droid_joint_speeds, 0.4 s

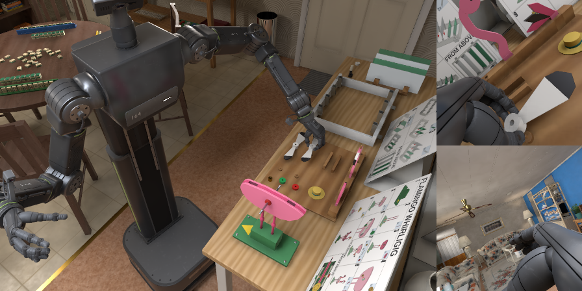R joints -15 15 66 131 -86 67 -155, 345 -408 385, 67 70 -24, 73 -58 35, 81, tips 13 -10 103, 18 89 104, 3 90 105, -11 90 102, -24 88 86. L joints -11 76 -21 94 44 -27 45, 427 493 57, 1 -4 -100, -97 -23 0, 17, tips 12 -23 104, 20 -53 105, 5 -53 105, -8 -35 48, -18 -35 43. Torso joints 826. Base. Camera 868 -386 981, -54 47 -70, 69 73 -4

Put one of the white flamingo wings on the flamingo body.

[0.00, 0.00, 0.00, 0.00, 0.00, 0.00, 0.00, 0.00, 0.000, 0.000, 0.000, 0.000, 0.000, 0.000, 0.000, 0.000, 0.000, 0.000, 0.000, 0.000, 0.000, 0.000, 0.000, 0.16, 0.05, -0.04, 0.13, 0.86, 0.16, -0.28, 0.98, 0.002, -0.003, 0.000, 0.000, 0.000, 0.000, 0.000, 0.000, 0.000, -0.001, -0.003, -0.002, 0.000, 0.000, 0.000, 0.000, 0.000, 0.000, 0.000]
